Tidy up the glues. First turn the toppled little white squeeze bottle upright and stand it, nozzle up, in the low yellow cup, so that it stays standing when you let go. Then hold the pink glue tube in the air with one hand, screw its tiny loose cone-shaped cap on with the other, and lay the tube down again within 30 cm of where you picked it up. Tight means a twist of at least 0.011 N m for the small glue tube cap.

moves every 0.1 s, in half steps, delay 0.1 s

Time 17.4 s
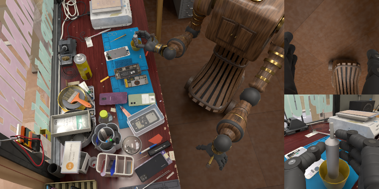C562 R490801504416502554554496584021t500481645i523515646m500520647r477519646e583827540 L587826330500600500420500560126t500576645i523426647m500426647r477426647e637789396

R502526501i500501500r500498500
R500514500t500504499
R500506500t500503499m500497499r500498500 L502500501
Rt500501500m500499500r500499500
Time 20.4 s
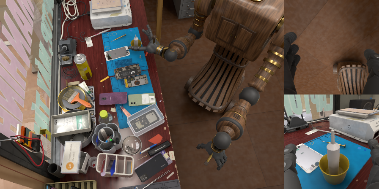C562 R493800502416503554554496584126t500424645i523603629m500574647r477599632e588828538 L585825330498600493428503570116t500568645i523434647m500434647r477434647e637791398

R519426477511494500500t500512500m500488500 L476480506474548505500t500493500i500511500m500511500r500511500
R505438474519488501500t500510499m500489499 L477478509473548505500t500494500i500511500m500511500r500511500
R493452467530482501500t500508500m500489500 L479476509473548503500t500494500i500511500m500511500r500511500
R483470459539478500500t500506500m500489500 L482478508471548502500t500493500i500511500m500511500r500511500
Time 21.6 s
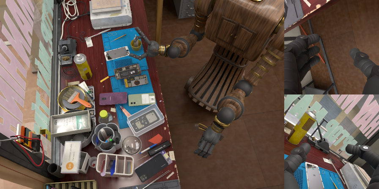C562 R487781470402481499514426566059t500453644i523603629m500530631r477598633e590828534 L571811335458579455522557579053t500542645i523471647m500471647r477471647e639809420

R493502435548468503500t500510488m500495500 L480480514469546503500t500488500
R493504433547468505500t500512489 L479480516469546503500t500496499i500503499m500503499r500503499
R496502432547468507500t500510492 L481478516468544505500t500498500i500501500m500501500r500501500
R498502433547468507500t500508496m500499500 L482478519468544505500t500496499i500501499m500501499r500501499
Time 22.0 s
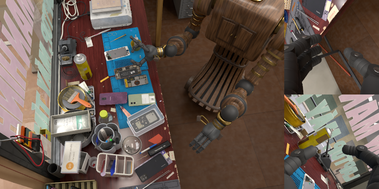C562 R485782455406484469504407537040t500467631i523603629m500524631r477598633e582827539 L566806339440567455544574551039t500532645i523474647m500474647r477474647e643813423

R500504434546468509500t500502501m500499500 L482478519466544504500t500488497i500505499m500505499r500505499
R498504433546466509500t500496503r500504496 L480478518467544502500t500496500i500499500m500499500r500499500
R495506434548466510500t500503501m500500499 L480478520467544502500
R494508436547468511500t500504499 L481478521466544504500
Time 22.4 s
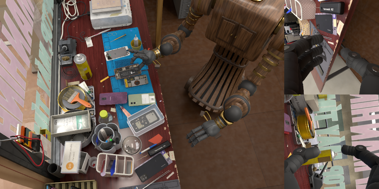C562 R484783439418493443506400503036t500470630i523603629m500523631r477598633e570826540 L561801343425554463553584515031t500526644i523476646m500476646r477476646e647815423

R494512438545468511500r500506494 L481480521467544502500
R491516439546466509500 L481480521467544502500
R488518442546466509500 L481480521464544504500
R489520444545466511500m500500501r500504496 L481480521465544502500
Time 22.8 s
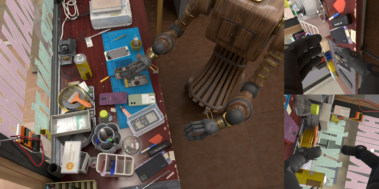C562 R483787425434510426517406472032t500474629i523603629m500524630r477599632e556822537 L557796348413544478549583475036t500527645i523474646m500474646r477474646e650815420

R489520449545464511500 L483480523465544502500
R489522451543462510500 L483482521464542504500
R489524451541462509500 L485482518464542504500
R488524453541460511500 L484482520466542504500
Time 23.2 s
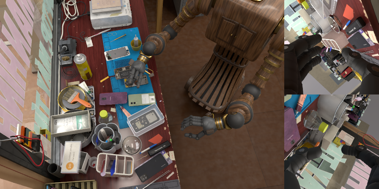C562 R480792414453532418535421450031t500475629i523603629m500524631r477598633e544817529 L552792354408539496533572439036t500528645i523474646m500474646r477474646e650813416

R488520457538458512500r500504496 L484482520466540506500
R486518465536458512500 L487482518469536508500
R482520468536456512500 L490484515476530506500
R480518469534456513500 L493490512483522504500
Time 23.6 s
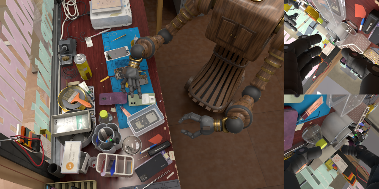C562 R478798404476553419559441445031t500475629i523603629m500524631r477598633e535811515 L549788358407535514509556418036t500528645i523474646m500474646r477474646e648809411

R478518473531456514500r500504496 L495492509489514502500
R479518475531454514500
R479518477531454514500
R477520481529454515500
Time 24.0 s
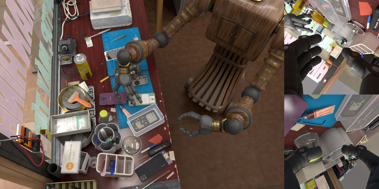C562 R473802398497570429582460458031t500475629i523603629m500524631r477598633e527801499 L548787359408535519501550413036t500528645i523474646m500474646r477474646e647807409

R480522484529452515500r500506494
R482524491529452515500
R487524495527454513500r500504496
R492522503527454513500r500504496
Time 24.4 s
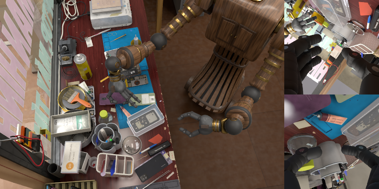C562 R469808396512584447596476484031t500475629i523603629m500524631r477599632e523786484 L548787359408535519501550413036t500528645i523474646m500474646r477474646e647807409

R499518508527454513500
R502516511524458509500r500504496
R505512510519466507500
R505506510513476505500 L502498501
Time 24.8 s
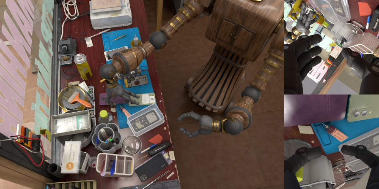C562 R469812397519592467598483511031t500475629i523603629m500524631r477598633e521770474 L548787359408535519502550413036t500528645i523474646m500474646r477474646e647807409

R502504505507486503500
R499502502504494501500r500504496
L497500501
R499498502
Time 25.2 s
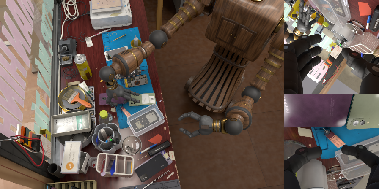C562 R470813399521595476596484522031t500475629i523603629m500524631r477598633e521764471 L548787359408535519501550413036t500528645i523474646m500474646r477474646e647807409

hold
Rr500504496
R503498499
R503500497 L504498500
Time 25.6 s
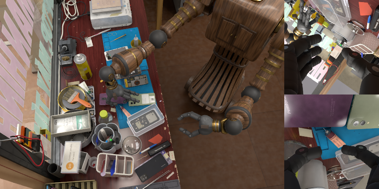C562 R470813399521595476596485522031t500475629i523603629m500524631r477598633e521764471 L548787359408535519501550413036t500528645i523474646m500474646r477474646e647807409

hold
Rr500504496
hold
hold
R509518493
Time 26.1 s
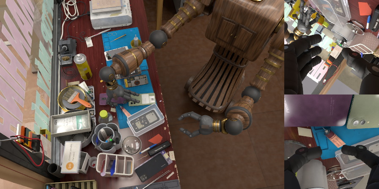C562 R470813399521595476596485522031t500475629i523603629m500524631r477597634e521764470 L549787359408535519501550413036t500528645i523474646m500474646r477474646e647807409

R516536485502502501500
R514538486r500504496
R507530492
R503526497
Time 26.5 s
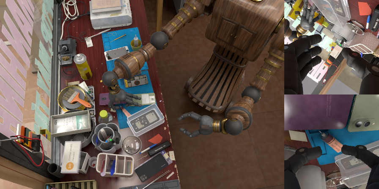C562 R472820396520595477597485521031t500475629i523603629m500524631r477597634e523765469 L549787359408535519501550413036t500528645i523474646m500474646r477474646e647807408

R502520501
R502514501r500504497 L501498503
R501512496 L503500499
R501506496
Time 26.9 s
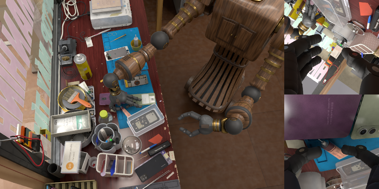C562 R473825396520595477597485521031t500475629i523603629m500524631r477598634e523765469 L548787360408535519501550413036t500528645i523474646m500474646r477474646e647807409

Rr500504496
Rr500504497
hold
hold
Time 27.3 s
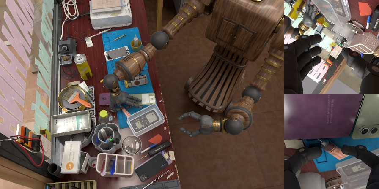C562 R473825396520595477597485521031t500475629i523603629m500524631r477601631e523764468 L549787359408535519501550413036t500528645i523474646m500474646r477474646e647807409

L497500501
R499502504
R499506502
R500504500
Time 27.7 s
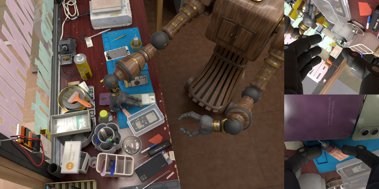C562 R473826396520595477597485521031t500475629i523603629m500524631r477603629e523765468 L548787359408535519501550413036t500528645i523474646m500474646r477474646e647807409

hold
hold
Rt500504500m500495500
Rt500505500
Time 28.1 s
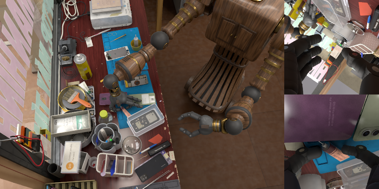C562 R473826396520595477597485521031t500475629i523603629m500524631r477603629e523764468 L548787359408535519501550413036t500528645i523474646m500474646r477474646e647807409

Rm500495499 L502498501
R503500503m500495499
Rt500503500m500495500 L500498500
Rt500498500m500495500 L498500499
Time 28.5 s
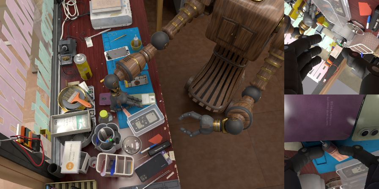C562 R473826396520595477597485521021t500479629i523603629m500518630r477603629e523765468 L549787359408535519501550413036t500528645i523474646m500474646r477474646e647807409

Rt500499499m500499499r500499501
Rt500501498i500497503m500496497r500495504
Rt500502499i500494505m500498498r500494505
Rt500503499i500493506m500497499r500494505
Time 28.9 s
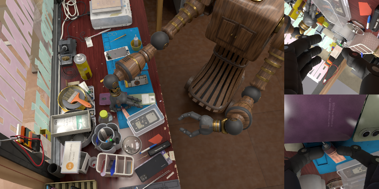C562 R473826396520595477597485521019t500478628i523602629m500516630r477602630e523765468 L549787359408535519501550413036t500528645i523474646m500474646r477474646e647807409

Rr500494505
Ri500495503r500494505
Rt500502500i500497502m500497499r500494504
Rt500502500i500497502r500497502
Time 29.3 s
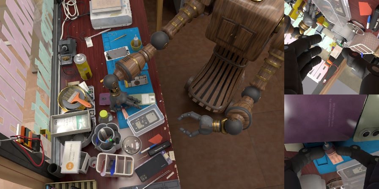C562 R473826396520595477597484521017t500480628i523596634m500515630r477594636e523765468 L548787359408535519501550413036t500528645i523474646m500474646r477474646e647807409

Rt500503500i500493505m500496499
Rr500497502
hold
R501500498500500500500t500503499i500493504m500495498r500496502
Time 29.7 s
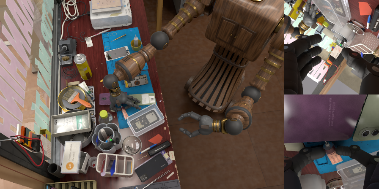C562 R473826396520595477597484521015t500481629i523595635m500514630r477590639e523764468 L548787359408535519501550413036t500528645i523474646m500474646r477474646e647807408

R502496501i500493504r500497502
R500492500i500493504m500495498r500497502 L500500500
R501492496t500504499i500493504r500496502 L501500498
R502488494m500495498r500498501
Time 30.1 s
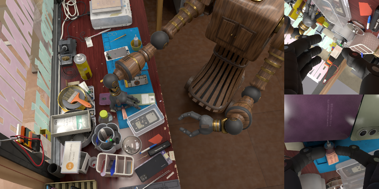C562 R473825396521595477597484521014t500481629i523590638m500513630r477587641e523764469 L548787360408535519501550413036t500528645i523474646m500474646r477474646e647807409

R503486497i500495503
R503480499i500496503r500498501
R502476501
R500474500
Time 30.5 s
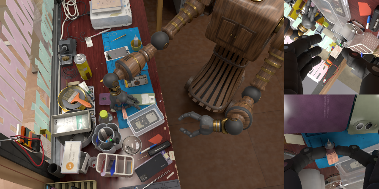C562 R473822395520595477597484521013t500482629i523584642m500514631r477584642e523765468 L549787359408535519501550413036t500528645i523474646m500474646r477474646e647807409

R499484502t500502499i500500499m500496498r500501499 L499498502
R499494502i500503498r500504498
Ri500505497r500506497
Ri500506497r500506497 L500500500
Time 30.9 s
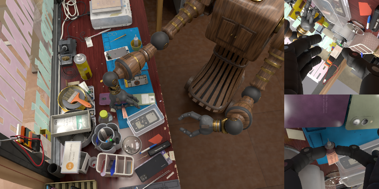C562 R473819395520595477597484521014t500482629i523584642m500514631r477585642e523765468 L549787359408535519501550413036t500528645i523474646m500474646r477474646e647807409

R500492500 L500500500t500499500
R504464501 Lt500496499i500502500m500502500r500502500
R502434501500502500500i500502499r500502498 Lt500499500i500499500m500499500r500499500
R503430499501508496500 L499500502i500501500m500501500r500501500
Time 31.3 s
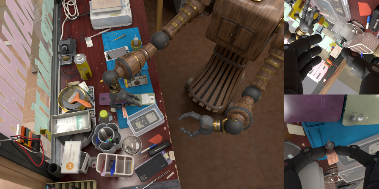C562 R474814395520595477597484521014t500482629i523589639m500514631r477590639e523765468 L549787359408535519501550413034t500526645i523474646m500474646r477474646e647807409

R506438496503516493500 L500500500
R514450492504526489500
R520456486506534485500
R526466482507542481500
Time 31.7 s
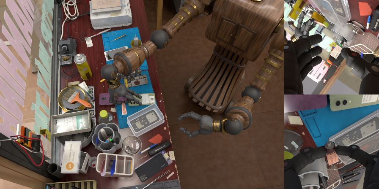C562 R476801394523594476597478505014t500482629i523591639m500514631r477591638e523761467 L548787359408535519501550413033t500526645i523475646m500475646r477475646e647807409

R529474479508548479500
R532478478508552479500r500499501
R533480476509552478500m500495497r500498502
R532482478511550476500i500499501m500494497r500496502
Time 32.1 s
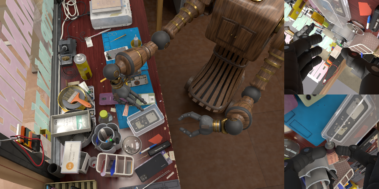C562 R482795389527592472588464468014t500482629i523591639m500514631r477591638e524760466 L549787359408535519501550413033t500526645i523475646m500475646r477475646e647807409

R531482480511550476500t500503499i500498501m500493497r500495503
R531484480509550478500
R533486480509550478500r500496502
R534488479511552476500i500497502r500496502 L500498500
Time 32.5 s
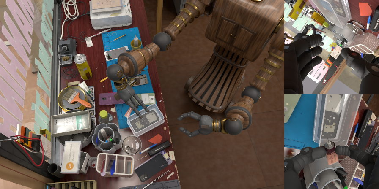C562 R489792384532589467561454435013t500482629i523589640m500513631r477586641e526762464 L548787360409535519501550413033t500526645i523475646m500475646r477475646e647807409

R535490475511552476500i500496502 L501500498
R535494475509550478500
R534492477509550478500
R534492479509550476500i500497501 L502498501
